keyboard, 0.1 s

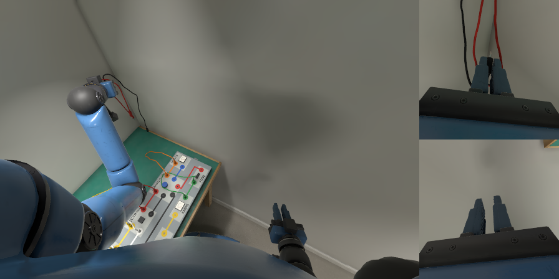R 253 645 144, 14 49 86, -99 0 16, 18. L -390 409 535, -27 44 86, -96 0 -30, 10. Base. Camera 832, 0 82 57, 100 0 0

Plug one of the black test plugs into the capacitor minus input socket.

L> a2 r23 s5 i1 q2 x10
